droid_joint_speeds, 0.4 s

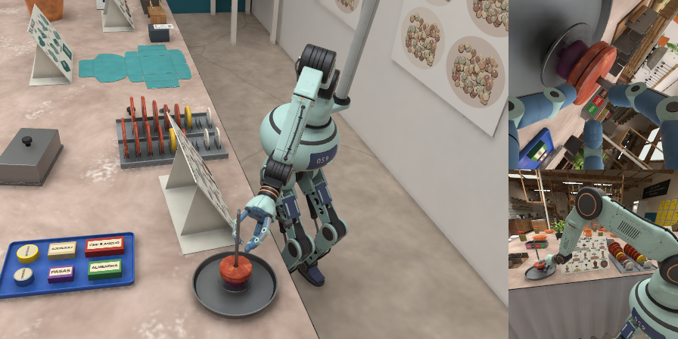R joints 54 47 97 2 -34 9, 386 -629 104, 47 -78 -43, 19 -38 90, 33, tips 0 -26 147, 20 12 146, -21 12 146. Torso joints 237. Base. Camera 1196 -1258 1060, -65 51 -56, 58 81 6

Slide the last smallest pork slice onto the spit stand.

[0.06, -0.40, 0.57, 0.04, 0.11, -0.08, 0.77, 0.000, 0.002, 0.001, 0.000, 0.000, 0.000, 0.000, 0.000, 0.000, 0.000, 0.000, 0.000, 0.000]
